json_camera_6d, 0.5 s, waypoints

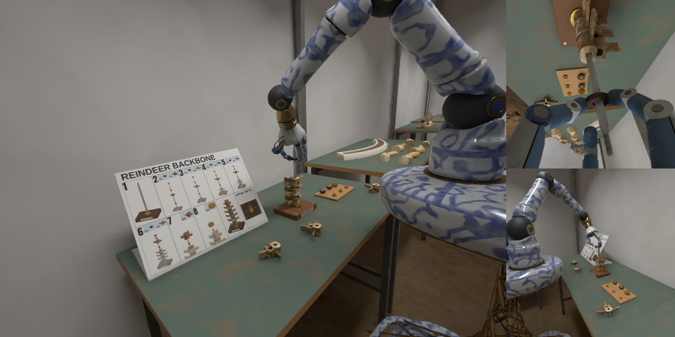R 166 -46 841, 34 65 68, -33 -59 73, 35, tips 0 -11 146, 26 15 147, -31 18 147. Base. Camera 1168, -8 -96 -26
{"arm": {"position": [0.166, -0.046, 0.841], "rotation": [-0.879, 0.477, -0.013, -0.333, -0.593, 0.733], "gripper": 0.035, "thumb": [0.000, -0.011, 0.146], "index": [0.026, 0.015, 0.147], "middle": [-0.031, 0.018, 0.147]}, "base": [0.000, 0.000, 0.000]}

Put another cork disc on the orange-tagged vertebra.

{"arm": {"position": [0.171, 0.019, 0.859], "rotation": [-0.880, 0.476, -0.016, -0.334, -0.593, 0.732], "gripper": 0.021, "thumb": [0.000, -0.006, 0.144], "index": [0.018, 0.008, 0.145], "middle": [-0.031, 0.018, 0.147]}, "base": [0.000, 0.000, 0.000]}
